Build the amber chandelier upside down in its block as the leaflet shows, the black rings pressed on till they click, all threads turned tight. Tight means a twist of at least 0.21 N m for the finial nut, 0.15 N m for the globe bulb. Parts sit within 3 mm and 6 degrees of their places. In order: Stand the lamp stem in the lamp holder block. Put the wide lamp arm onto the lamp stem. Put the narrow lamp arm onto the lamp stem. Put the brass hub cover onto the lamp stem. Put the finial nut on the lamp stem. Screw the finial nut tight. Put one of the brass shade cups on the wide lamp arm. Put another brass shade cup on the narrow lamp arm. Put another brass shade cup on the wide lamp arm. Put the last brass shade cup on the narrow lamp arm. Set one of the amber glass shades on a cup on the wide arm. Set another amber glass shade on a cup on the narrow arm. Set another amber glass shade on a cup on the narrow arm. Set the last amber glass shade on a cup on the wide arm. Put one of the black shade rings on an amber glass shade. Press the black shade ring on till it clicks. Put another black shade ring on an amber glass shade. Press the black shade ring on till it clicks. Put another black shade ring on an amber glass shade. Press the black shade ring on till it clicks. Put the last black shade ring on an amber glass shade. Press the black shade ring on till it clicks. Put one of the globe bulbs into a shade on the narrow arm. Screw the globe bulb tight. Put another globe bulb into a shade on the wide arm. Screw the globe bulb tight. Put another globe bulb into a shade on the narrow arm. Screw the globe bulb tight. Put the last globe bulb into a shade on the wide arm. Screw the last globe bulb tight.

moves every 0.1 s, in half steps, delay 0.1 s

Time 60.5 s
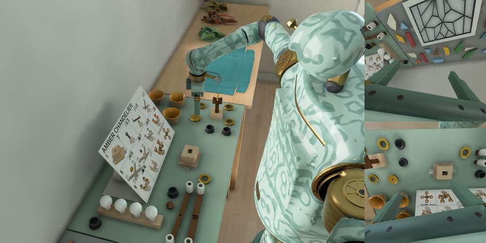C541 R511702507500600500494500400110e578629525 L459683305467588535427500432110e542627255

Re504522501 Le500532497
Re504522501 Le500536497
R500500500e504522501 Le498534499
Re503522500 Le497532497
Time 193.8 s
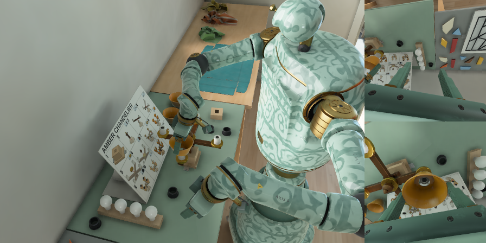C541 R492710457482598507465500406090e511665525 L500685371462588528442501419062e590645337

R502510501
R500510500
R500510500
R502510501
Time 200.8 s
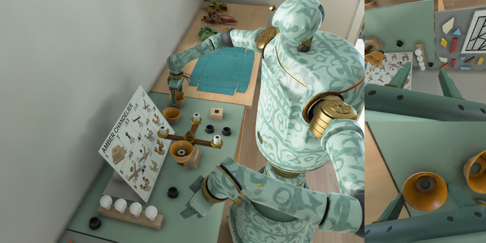C541 R488748585500600500470500405093e555673601 L500685372462588528442501419062e590645337

R530418429500490500500
R535418410498488499500
R538424399498486499500
R542428395500484497500
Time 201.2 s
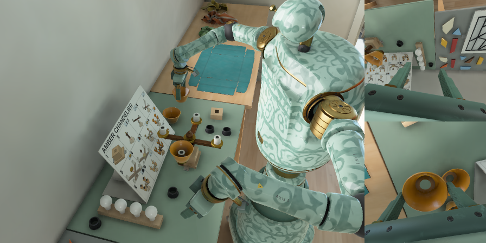C541 R494731569499600500477500403093e557667604 L500685371462588528442501419062e590645337

R543430393500484497500
R541430392498486499500
R543430390498486499500
R541432392498484499500
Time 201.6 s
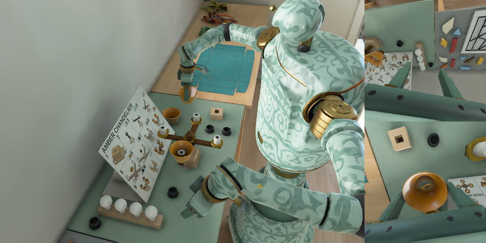C541 R502717547499600500487500401093e552665602 L500685371462588528442501419062e590645337

R543438390500484500500
R541456386500484500500
R542476382498484499500
R543490378498484499500e418510410
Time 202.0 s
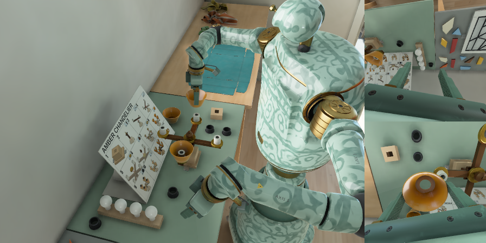C541 R511706524499600501499501400093e538665592 L500685371462588528442501419062e590645337

R544496376498482499500e421510394
R551498374498482499500e426506385
R554500379498482499500e437502381
R551500387498484499500e451500383
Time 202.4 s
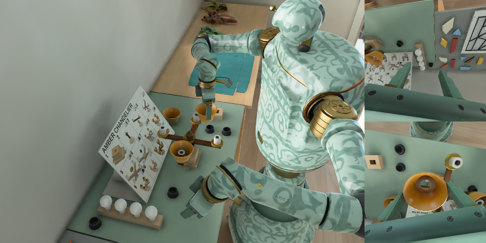C541 R521706497499600501511501401093e521666571 L500685371462588528442501419062e590645337

R544502399497486500500e466502390
R531512424499490502500e483514416
R518522453500494500500
R510516478
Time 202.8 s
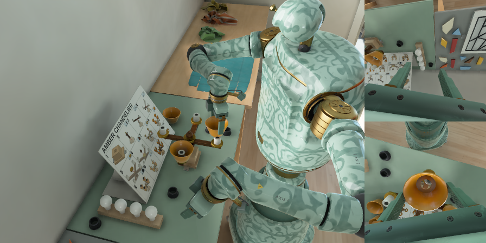C541 R529707479499600501520501402093e513667549 L500685371462588528442501419062e590645337

R505506494
hold
hold
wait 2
R499500502
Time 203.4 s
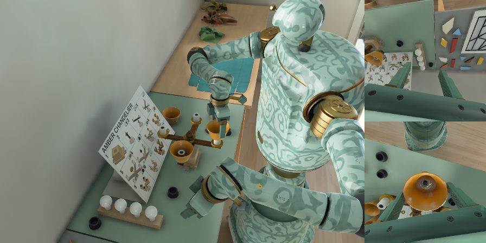C541 R529709477500600500521500402093e513669546 L500685371462588528442501419062e590645337

hold
hold
hold
R502500501500500503500
R502504501502500504500
